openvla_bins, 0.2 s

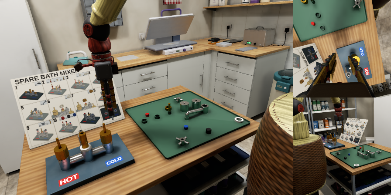R -135 36 700, 7 90 43, 21 40 -89, 43. Base. Camera 486, -7 -90 -42

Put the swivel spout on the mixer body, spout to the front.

161 125 145 127 123 125 83 128 128 128
